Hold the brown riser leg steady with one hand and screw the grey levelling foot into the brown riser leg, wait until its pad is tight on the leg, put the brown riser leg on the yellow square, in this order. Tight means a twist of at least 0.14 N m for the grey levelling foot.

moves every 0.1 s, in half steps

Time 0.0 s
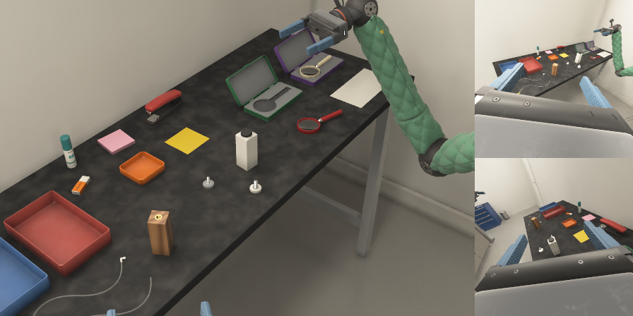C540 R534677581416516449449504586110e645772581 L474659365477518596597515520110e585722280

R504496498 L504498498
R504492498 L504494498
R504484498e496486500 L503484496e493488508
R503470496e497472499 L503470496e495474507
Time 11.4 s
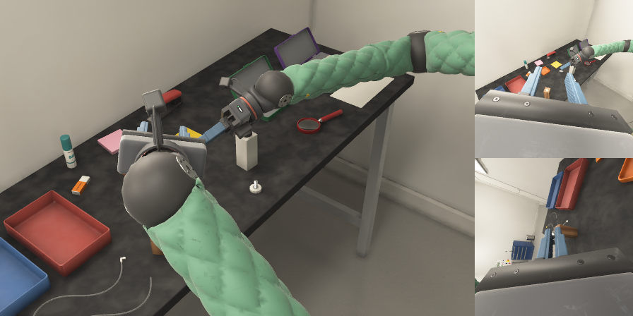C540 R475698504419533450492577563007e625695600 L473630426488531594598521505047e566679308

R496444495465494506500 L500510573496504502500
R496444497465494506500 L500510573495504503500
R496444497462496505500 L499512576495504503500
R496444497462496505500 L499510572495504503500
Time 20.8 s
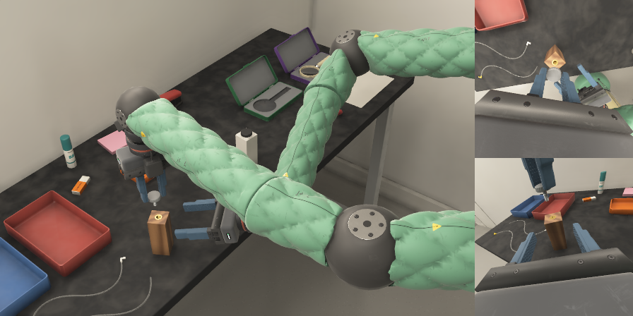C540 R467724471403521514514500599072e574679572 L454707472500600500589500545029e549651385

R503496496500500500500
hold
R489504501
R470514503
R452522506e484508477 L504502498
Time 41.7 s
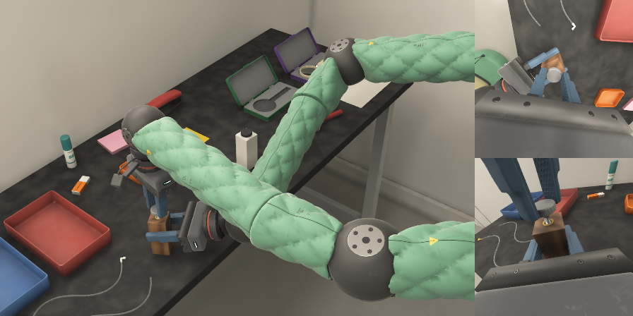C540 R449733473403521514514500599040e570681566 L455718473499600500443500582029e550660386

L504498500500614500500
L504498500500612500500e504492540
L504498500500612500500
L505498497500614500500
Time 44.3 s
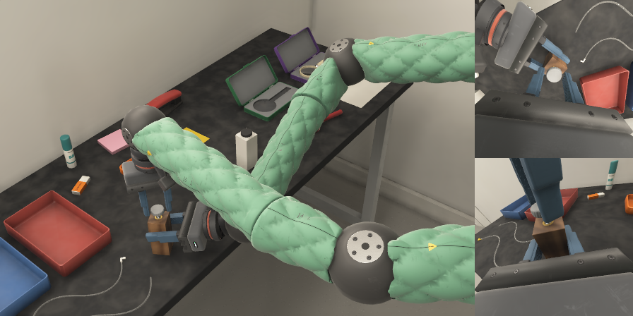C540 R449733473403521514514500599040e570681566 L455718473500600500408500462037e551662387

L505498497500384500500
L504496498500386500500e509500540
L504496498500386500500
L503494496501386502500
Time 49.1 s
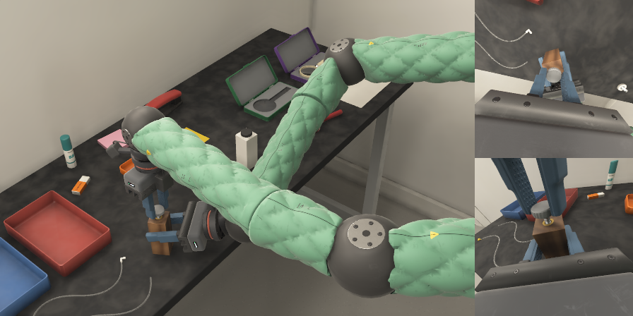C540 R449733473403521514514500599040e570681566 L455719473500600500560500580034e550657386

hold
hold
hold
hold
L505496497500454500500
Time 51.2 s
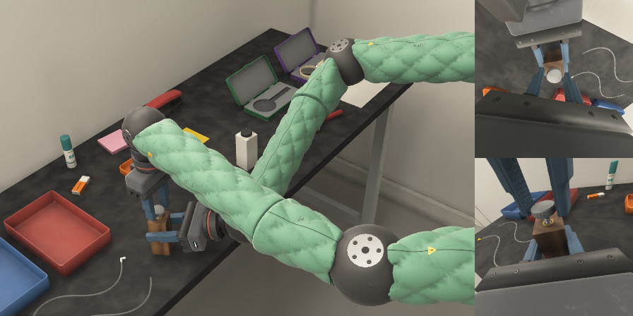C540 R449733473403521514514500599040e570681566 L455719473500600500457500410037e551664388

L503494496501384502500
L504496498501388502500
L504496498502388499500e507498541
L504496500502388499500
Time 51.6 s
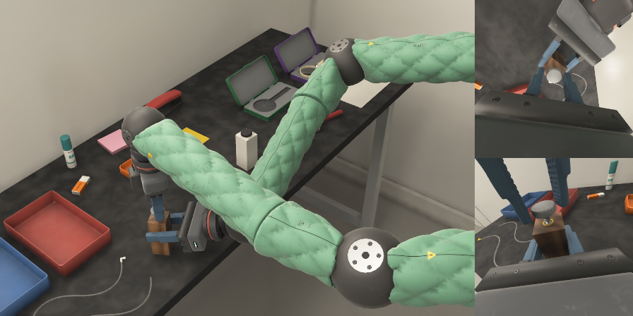C540 R449733473403521514514500599040e570682566 L455719473500600500528500404037e552666388

L504494498500388500500
L506498499500384500500
L505496497500386500500e507498537
L505496497500386500500
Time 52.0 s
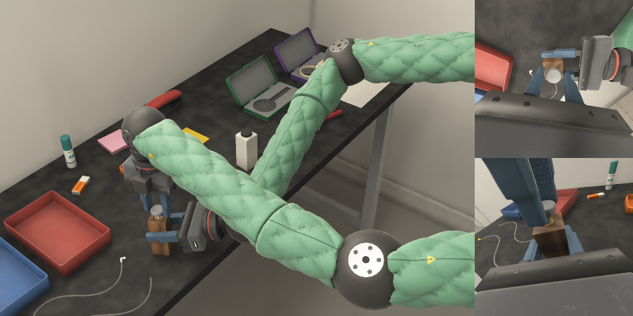C540 R449733473403521514514500599040e570682566 L455719473500600500590500457037e552669390

L503496496501388502500
L504498500501386502500
L504496498500392500463e507494541
L504494498500434500500
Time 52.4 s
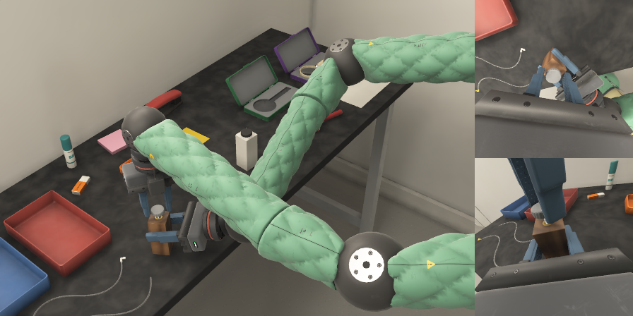C540 R449733473403521514514500599040e570682566 L455719473500600500591500541037e553671391

L505496496500486500500
L505496497500546500500
L504496498500588500500
L504496498500610500500
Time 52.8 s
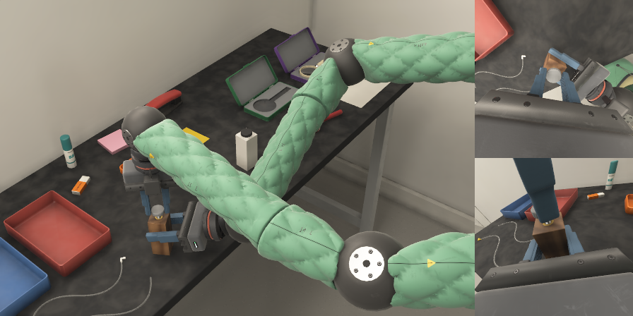C540 R449733473403521514514500599040e570682566 L455719473500600500599500513029e553671390

L504496498500614500500e499472530
L504496498500614500500
L504496498500614500500
L504496498500612500500
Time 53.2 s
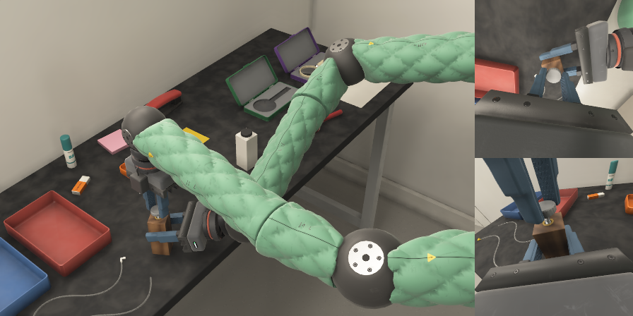C540 R449733473403521514514500599040e570681566 L455719473500600500570500428029e552668390

L504496498500612500500e502478528
L504496498501614502500
L504496498500614500500
L504496498500614500500
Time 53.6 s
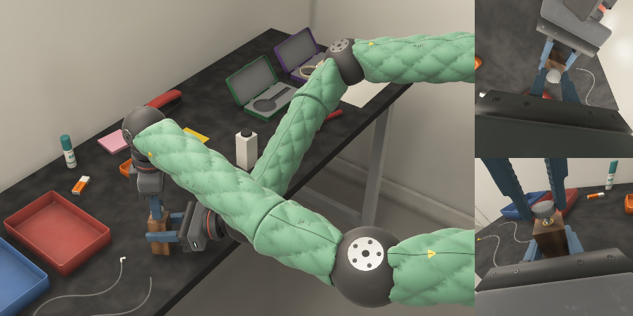C540 R449733474403522514514500599040e570682566 L455719473500600499495499400029e551666388

L504498498502614499500e502480532
L504498498502614499500
L504496498500614500500
L504496498500612500500
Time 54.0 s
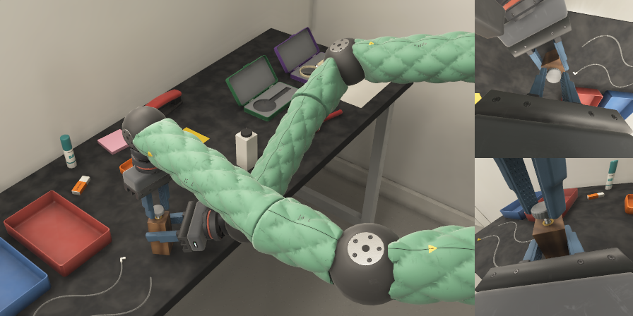C540 R449733474403522514514500599040e570681566 L455719473500600499430499429029e551663388

L504498498502612499500
L504498500502612499500e503484534
L504496500500614500500
L504496500500614500500
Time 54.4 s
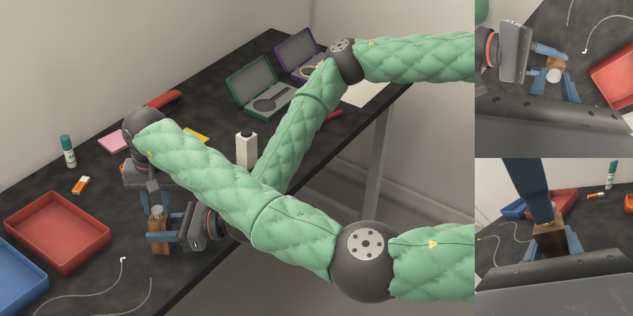C540 R449733474403522514514500599040e570681566 L455719473500600500400500503029e550661387

L504498500500614500500
L504498500502614499500
L506498499502616499500e503488534
L505498497500614500500
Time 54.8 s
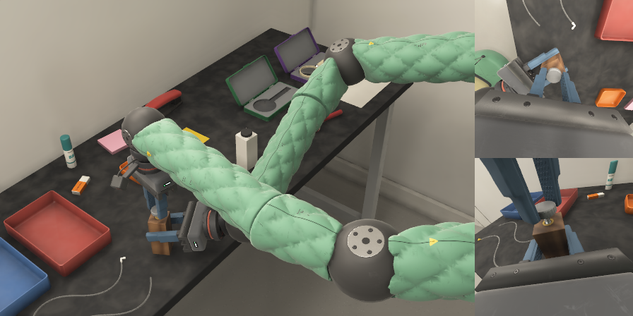C540 R449733474403521514514500599040e570681566 L455719473500600500443500582029e550660386

L504498498500612500500
L504498500500612500500
L504498500500614500500
L506498499500616500500e506492535
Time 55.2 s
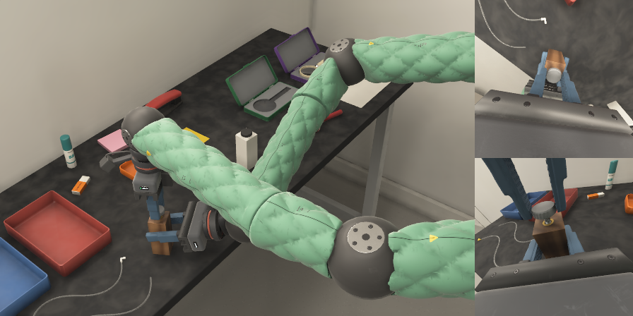C540 R449733473403521514514500599040e570681566 L455719473500600500522500598029e550659387

L505498497500606500514
L505498497500570500508
L504498498500530500500
hold
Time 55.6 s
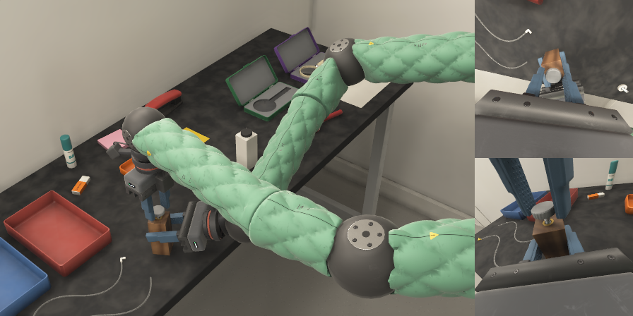C540 R449733473403521514514500599040e570681566 L455720473500600500560500580037e550658386

hold
L505494497500500500500
hold
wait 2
L503496496501454502500
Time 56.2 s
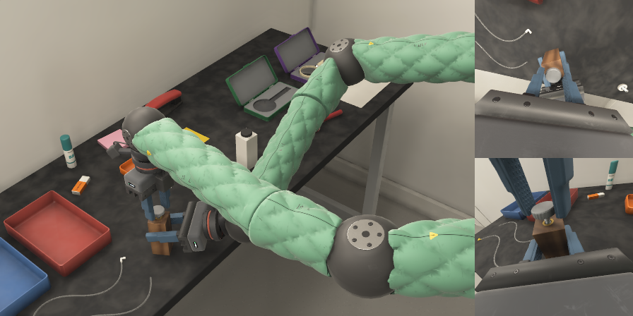C540 R449733473403521514514500599040e570681566 L455719473500600500560500580037e550658386

L504496498501408502500
L504496498502386499500e509504540
L504496500502386499500
L503496496500384500500
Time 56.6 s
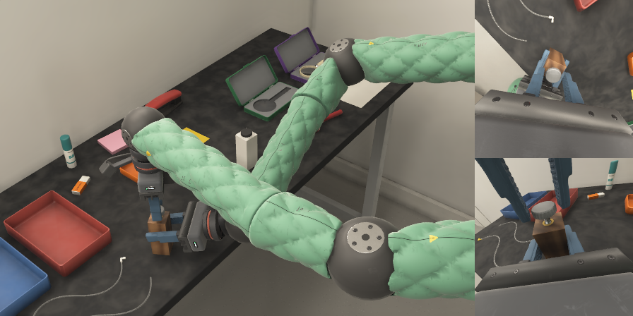C540 R449733473403521514514500599040e570681566 L455719473500600500491500600037e550659386

L505496497500386500500
L505496497500388500500e508504539
L504496498500388500500
L504496498500386500500
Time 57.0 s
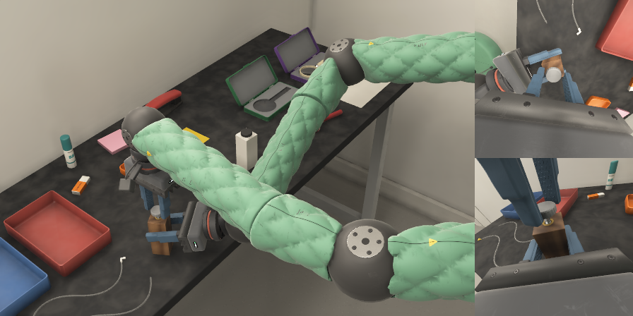C540 R449733473403521514514500599040e570681566 L455719473500600500414500551037e550660387

L505496497500386500500
L505496497500386500500e508502539
L504496498500388500500
L504496498500386500500
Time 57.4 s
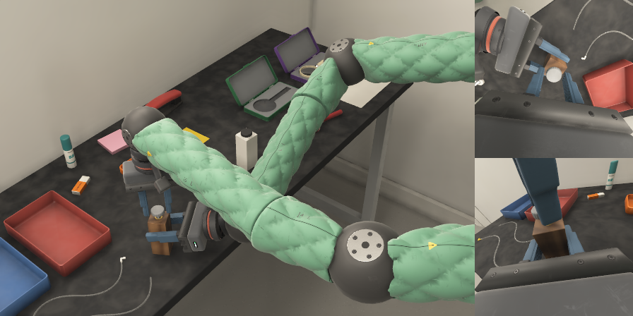C540 R449733473403521514514500599040e570681566 L455719473500600500402500482037e551662387

L505496497500386500500
L505496497500384500500e508502539
L504496498501384502500
L503496496501384502500
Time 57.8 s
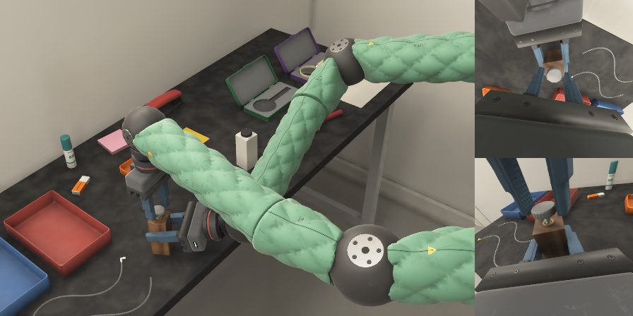C540 R449733473403521514514500599040e570681566 L455719473500600500448500415037e551664388

L503496496502386499500e507500541
L504494498502388499500
L504496498500384500500
L506498499500386500500
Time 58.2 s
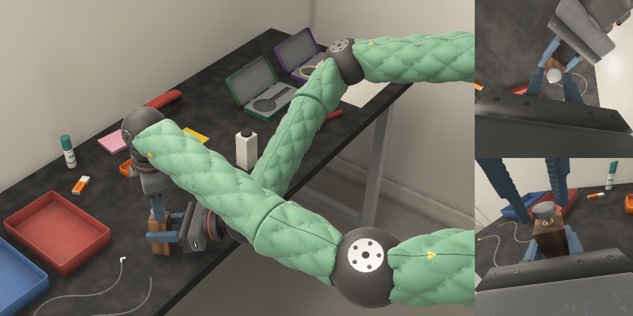C540 R449733473403521514514500599040e570681566 L455719473500600500527500404037e552666388

L504496500500384500500e509498540
L504494498500386500500
L504494498500384500500
L505496497500384500500
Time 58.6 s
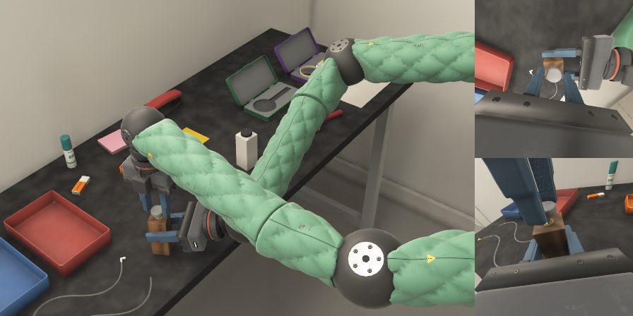C540 R449733473403521514514500599040e570681566 L455719473500600500594500466037e552668390

L505496497501388502500e504500536
L504498498501388502500
L504496498500396500463
L506496499500434500500
